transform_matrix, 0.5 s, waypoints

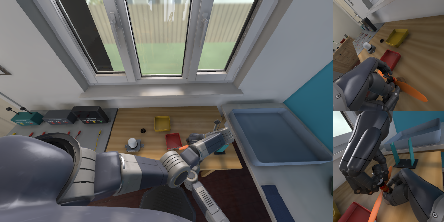R 434 -75 41, 72 45 -53, 53 -85 0, 4, tips 15 33 124, 16 59 125, 7 45 63, -10 43 56, -22 42 51. L 439 -71 87, 0 0 -100, -7 -100 0, 20, tips 15 -29 124, 24 -65 125, 6 -65 125, -10 -40 66, -21 -39 60. Base. Camera 106 19 786, 61 17 -78, 27 -96 0
right matrix: 0.447 0.529 0.721 0.434 0.280 -0.848 0.449 -0.075 0.850 0.002 -0.527 0.041; gripper: 0.004; thumb: 0.015 0.033 0.124; index: 0.016 0.059 0.125; middle: 0.007 0.045 0.063; ring: -0.010 0.043 0.056; little: -0.022 0.042 0.051
left matrix: 0.998 -0.067 0.000 0.439 -0.067 -0.998 0.000 -0.071 0.000 0.000 -1.000 0.087; gripper: 0.020; thumb: 0.015 -0.029 0.124; index: 0.024 -0.065 0.125; middle: 0.006 -0.065 0.125; ring: -0.010 -0.040 0.066; little: -0.021 -0.039 0.060
base: 0.000 0.000 0.000

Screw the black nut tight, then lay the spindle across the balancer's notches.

right matrix: 0.446 0.529 0.722 0.434 0.281 -0.849 0.448 -0.075 0.850 0.002 -0.527 0.041; gripper: 0.000; thumb: 0.018 0.064 0.110; index: 0.023 0.026 0.107; ring: -0.011 0.043 0.055
left matrix: 0.975 -0.224 -0.003 0.440 -0.224 -0.975 0.002 -0.071 -0.004 -0.002 -1.000 0.087; gripper: 0.002; thumb: 0.015 -0.035 0.124; index: 0.024 -0.061 0.125; middle: 0.007 -0.061 0.125
